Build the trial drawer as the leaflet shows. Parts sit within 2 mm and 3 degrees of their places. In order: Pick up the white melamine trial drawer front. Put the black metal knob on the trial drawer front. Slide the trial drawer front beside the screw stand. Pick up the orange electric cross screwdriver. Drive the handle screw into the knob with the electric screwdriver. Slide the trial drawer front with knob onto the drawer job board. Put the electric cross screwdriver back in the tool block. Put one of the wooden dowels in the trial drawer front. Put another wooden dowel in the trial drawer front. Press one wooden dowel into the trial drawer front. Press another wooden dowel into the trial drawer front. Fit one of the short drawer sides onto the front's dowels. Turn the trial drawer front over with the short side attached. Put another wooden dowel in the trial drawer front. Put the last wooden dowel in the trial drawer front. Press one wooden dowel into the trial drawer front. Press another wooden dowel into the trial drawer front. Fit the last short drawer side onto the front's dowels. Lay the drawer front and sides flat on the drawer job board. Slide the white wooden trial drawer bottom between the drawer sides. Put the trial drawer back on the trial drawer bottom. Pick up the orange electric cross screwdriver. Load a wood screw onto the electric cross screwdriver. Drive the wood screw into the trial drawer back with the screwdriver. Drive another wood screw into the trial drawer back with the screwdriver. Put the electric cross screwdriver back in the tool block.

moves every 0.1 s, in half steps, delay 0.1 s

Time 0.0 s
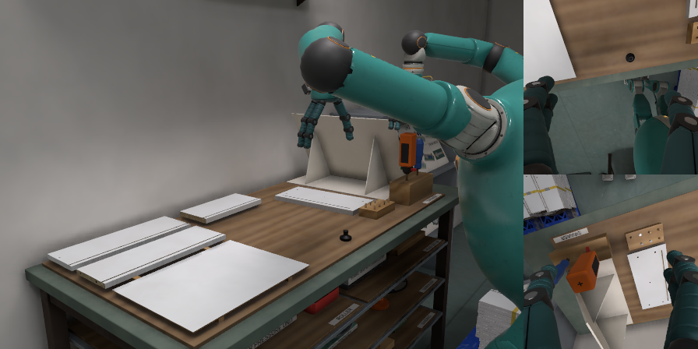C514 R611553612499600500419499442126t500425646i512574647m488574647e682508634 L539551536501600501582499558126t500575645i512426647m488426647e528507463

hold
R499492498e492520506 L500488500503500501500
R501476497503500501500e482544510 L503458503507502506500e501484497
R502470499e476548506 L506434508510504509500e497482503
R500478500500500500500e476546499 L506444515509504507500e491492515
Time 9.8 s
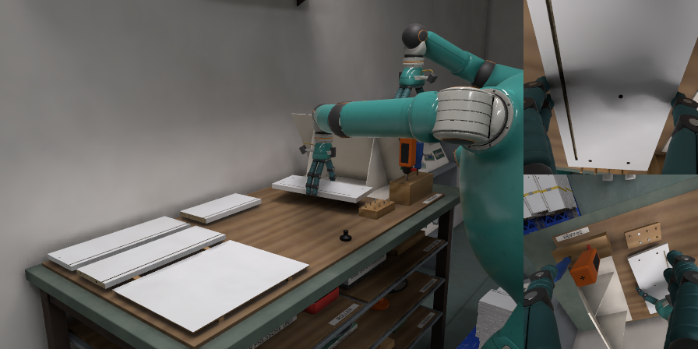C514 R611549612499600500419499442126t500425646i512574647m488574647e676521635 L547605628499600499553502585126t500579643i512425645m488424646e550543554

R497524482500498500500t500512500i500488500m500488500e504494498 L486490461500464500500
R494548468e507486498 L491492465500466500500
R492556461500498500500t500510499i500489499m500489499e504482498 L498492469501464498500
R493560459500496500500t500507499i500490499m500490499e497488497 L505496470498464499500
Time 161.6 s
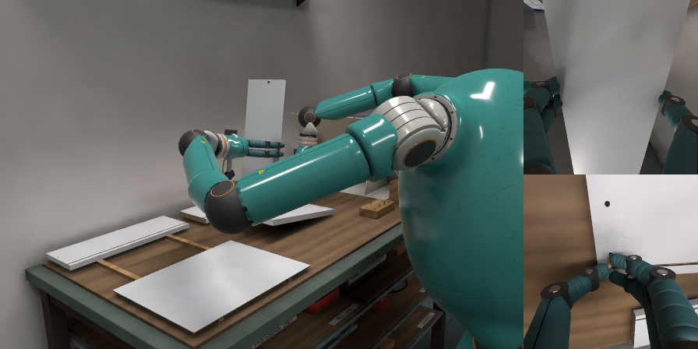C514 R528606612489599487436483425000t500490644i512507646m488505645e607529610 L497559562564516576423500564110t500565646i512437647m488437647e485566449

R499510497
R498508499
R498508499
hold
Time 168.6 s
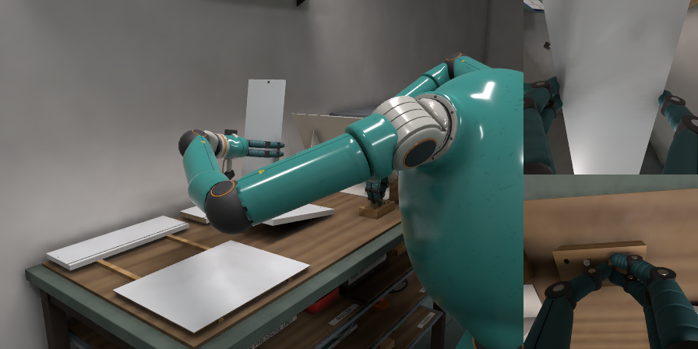C514 R584609597500600500434500424000t500493645i512508647m488504645e647515618 L497559562564516576423500564110t500565646i512437647m488437647e485566449

R500488500
R500476500
R494456501
R483444503
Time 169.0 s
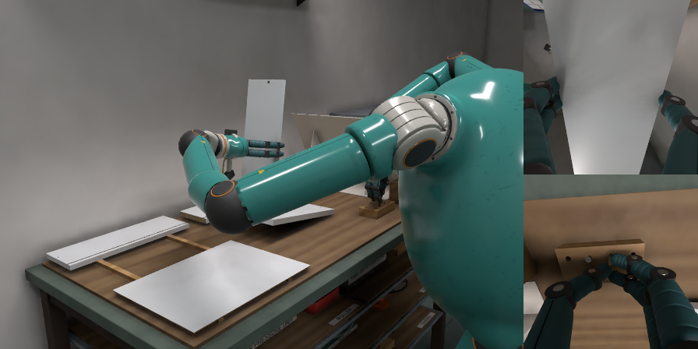C514 R584606597500600500434500425000t500493645i512508647m488504645e648514618 L497559562564516576423500564110t500565646i512437647m488437647e485566449

R452458506496500502500
R420484511492500504500
R405498515493500507500e432510500
R402502516493500507500e432512497
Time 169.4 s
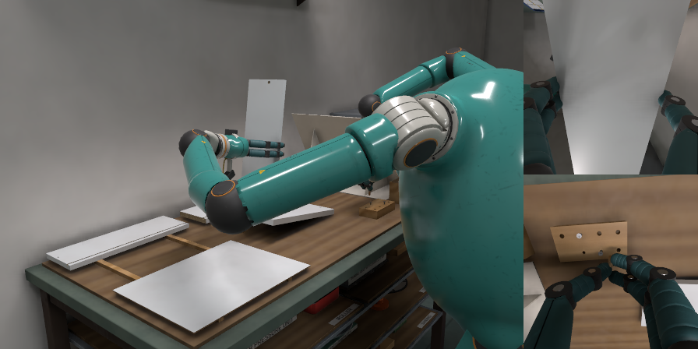C514 R574598599498600497434496425000t500493645i512508647m488504645e643512617 L497559562563516576423500564110t500565646i512437647m488437647e485566449

R403500514492500509500t500503499i500494498m500499500e431518494
R406502514492500509500e437522493
R414510512494500508500
R428520509495500507500
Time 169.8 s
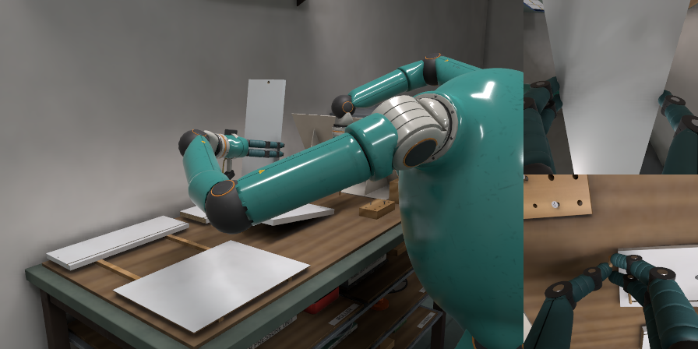C514 R552598602492599491435488425000t500493645i512508647m488504646e627516616 L497559562564516576423500564110t500565646i512437647m488437647e485566449

R454530503
R482538498
R497526498
R500510500
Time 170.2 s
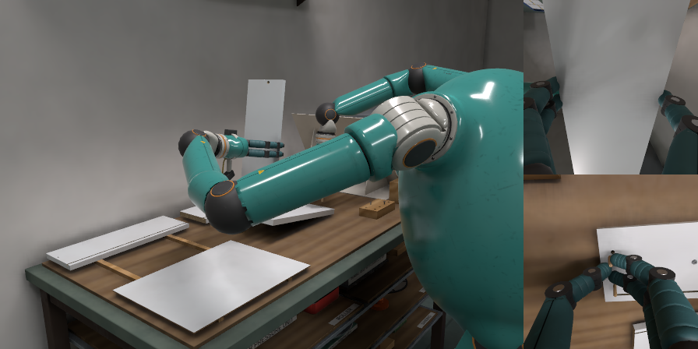C514 R541604602490599488435484425000t500492645i512508647m488504646e618522614 L497559562564516576423500564110t500565646i512437647m488437647e485566449

hold
hold
hold
hold
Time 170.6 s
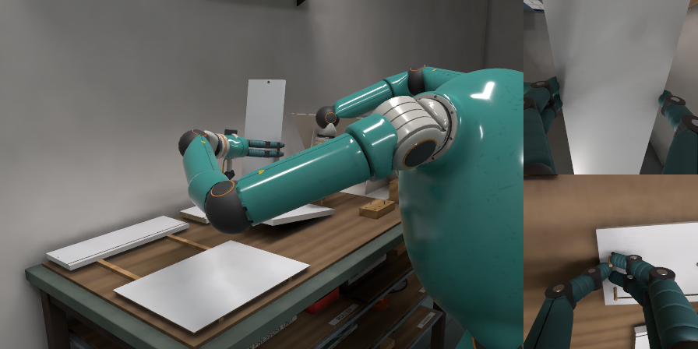C514 R541605602489599488435484425000t500492645i512508647m488504646e618523614 L497559562564516576423500564110t500565646i512437647m488437647e485566449

hold
hold
hold
hold
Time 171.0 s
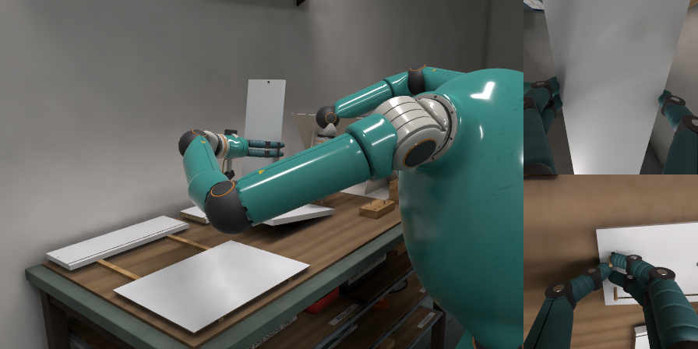C514 R541605602489599489435484425000t500492645i512508647m488504646e618523614 L497559562564516576423500564110t500565646i512437647m488437647e485566449

hold
hold
hold
hold
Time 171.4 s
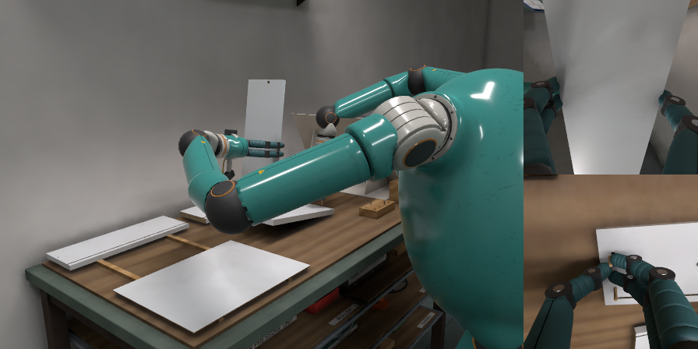C514 R541605602489599489435484425000t500492645i512508647m488504646e618523614 L497559562564516576423500564110t500565646i512437647m488437647e485566449

hold
hold
hold
hold
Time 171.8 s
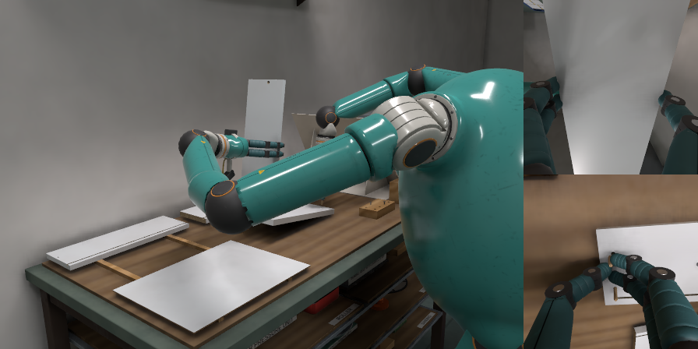C514 R541605602489599489435484425000t500492645i512508647m488504646e618523614 L497559562564516576423500564110t500565646i512437647m488437647e485566449

hold
R498500499497500501500
R497502498492500502500
R497504498487498501500
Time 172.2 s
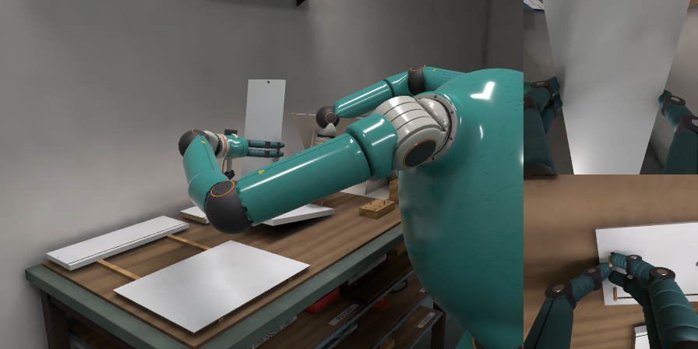C514 R541605602489599488435484425000t500492645i512508647m488504646e618523615 L497559562564516576423500564110t500565646i512437647m488437647e485566449

R498504499490498500500i500493497m500499499
hold
hold
hold
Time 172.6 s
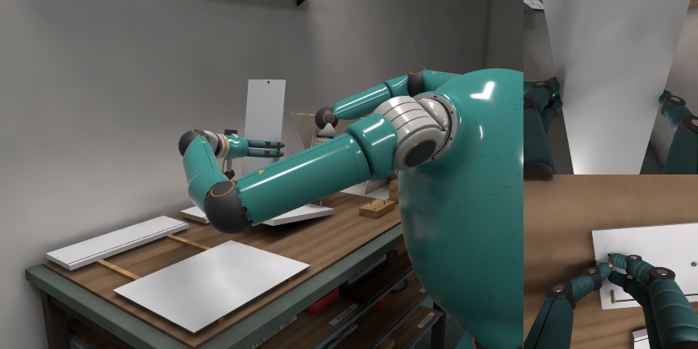C514 R541606602489598481436479426000t500492645i512507647m488504645e618526615 L497559562564516576423500564110t500565646i512437647m488437647e485566449

R498502499499500497500
R498504499499500494500
R500506500
R501508498
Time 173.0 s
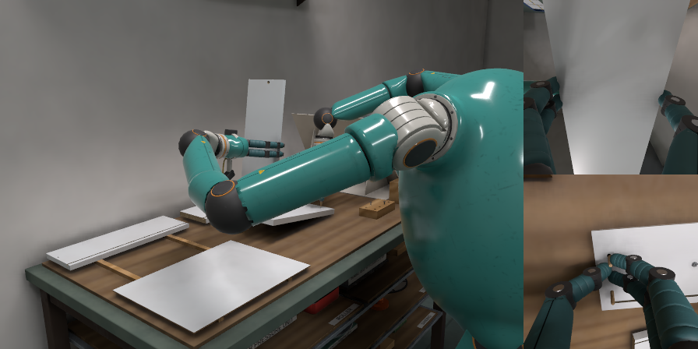C514 R540606602491598481436480426000t500492645i512507647m488504645e617526614 L497559562564516576423500564110t500565646i512437647m488437647e485566449

R500508500
R498508499
hold
Rt500502499i500495498
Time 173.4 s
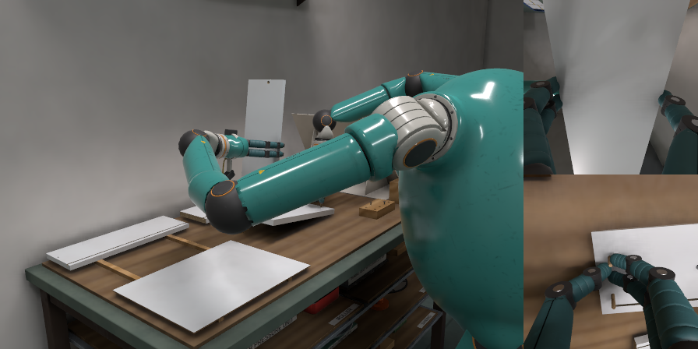C514 R540608601491598481436480426000t500492645i512507646m488504645e616527614 L497559562564516576423500564110t500565646i512437647m488437647e485566449

Rt500501500i500499500
Rt500499500i500501500m500501500
Rt500498500i500503500m500503500
Rt500497500i500504500m500504500
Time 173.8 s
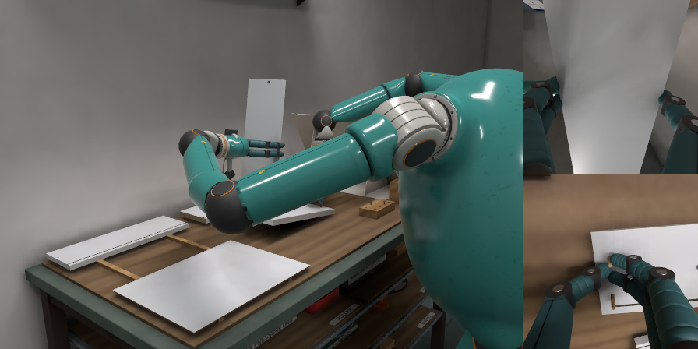C514 R540608601491598481436480426000t500492645i512508647m488504645e616527614 L497559562564516576424500564110t500565646i512437647m488437647e485566449

Rt500496500i500505500m500505500
Rt500494500i500506500m500508501
Ri500504500m500507501
Rm500506501
